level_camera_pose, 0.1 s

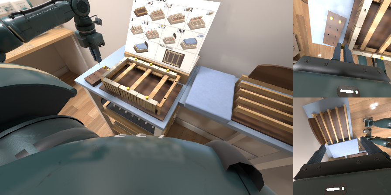R 490 112 233, 0 100 0, -52 0 -86, 110. L -235 319 490, -1 100 0, 86 1 -52, 10. Base. Head 31 52. Camera 461, 0 78 62, 100 0 0
R623528308500600500448500414110 L441580372499600500586501448010 B500500500 E500500

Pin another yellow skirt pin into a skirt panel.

L449579362499600500586500448000
